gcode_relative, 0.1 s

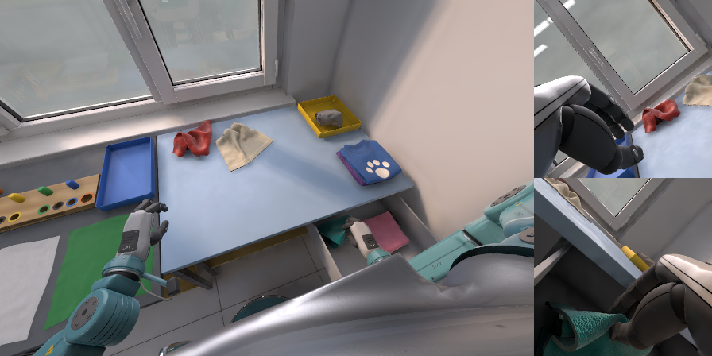R 290 -360 669, 53 -9 -84, 83 -15 54, 3, tips 8 32 124, 21 48 124, 4 52 126. L 435 152 853, 61 -18 -77, -77 9 -63, 21, tips 15 -29 124, 21 -65 125, 4 -65 125. Base. Head -20 54. Camera 154 -25 1308, 55 -20 -81, -34 -94 0

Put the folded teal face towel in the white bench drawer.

T1 G91 G1 X-3.8 Y0.1 Z-3.0 A-0.3 B0.4 C0.0 S0.0
T2 G91 G1 X0.0 Y0.0 Z0.0 A0.0 B0.0 C0.0 S20.9
